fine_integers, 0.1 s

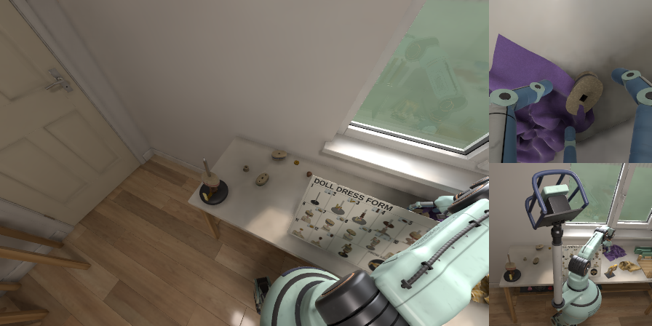R 230 -643 51, 0 1 -100, 99 -14 0, 98, tips 0 -36 147, 58 34 147, -59 33 147. Base. Camera 45 202 790, 61 -6 -79, -10 -99 0
22998,-64336,5055,-23639,-20612,-62,9779,0,-3575,14686,5847,3358,14694,-5888,3303,14721,0,0,0

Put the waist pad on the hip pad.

23100,-64350,2855,-23665,-20635,-49,9764,0,-3579,14684,5832,3358,14693,-5938,3357,14731,-22,0,0
